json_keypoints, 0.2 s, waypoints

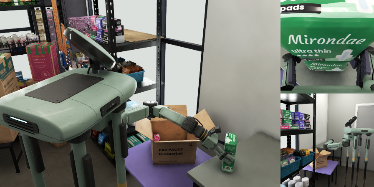R 413 -586 899, 9 -86 -50, -99 -11 1, 87. Base. Camera -611 -632 1641, 81 43 -40, 46 -89 -2
{"arm": {"points": [402.1, -482.7, 958.6, 466.1, -580.1, 898.1, 360.0, -591.8, 898.9]}, "base": [0.0, 0.0, 0.000]}

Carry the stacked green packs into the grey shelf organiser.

{"arm": {"points": [402.3, -482.7, 958.2, 465.7, -580.1, 897.8, 361.0, -591.7, 898.5]}}
